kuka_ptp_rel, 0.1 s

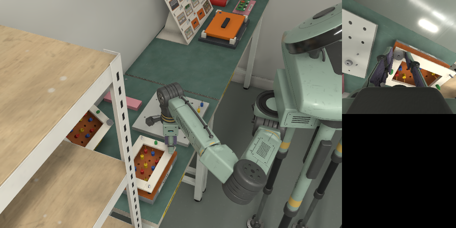R joints -74 105 70 127 -114 -96 118, 574 42 78, 0 0 -100, -9 100 0, 31. Torso joints 567. Base. Camera 501 899 1094, 6 -71 -71, -100 -8 0

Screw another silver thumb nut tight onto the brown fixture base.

PTP_REL {A1 -0.50, A2 1.70, A3 0.74, A4 -0.11, A5 -0.85, A6 1.46, A7 -10.89}
